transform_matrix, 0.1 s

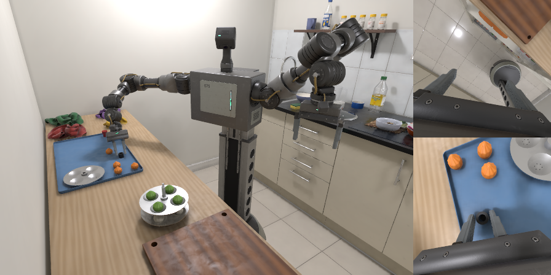R 449 -418 29, 24 44 -87, 87 -49 -1, 33. L 388 527 320, 0 0 -100, 0 -100 0, 110. Base. Camera 1187 655 643, -76 -52 -39, -57 82 0
right matrix: 0.432 0.869 0.240 0.449 0.752 -0.494 0.437 -0.418 0.498 -0.008 -0.867 0.029; gripper: 0.033
left matrix: 1.000 0.000 -0.001 0.388 0.000 -1.000 0.000 0.527 -0.001 0.000 -1.000 0.320; gripper: 0.110
base: 0.000 0.000 0.000

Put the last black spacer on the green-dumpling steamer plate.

right matrix: 0.432 0.869 0.243 0.448 0.752 -0.495 0.436 -0.417 0.499 -0.006 -0.867 0.028
left matrix: 1.000 0.000 0.000 0.388 0.000 -1.000 0.000 0.527 0.000 0.000 -1.000 0.320
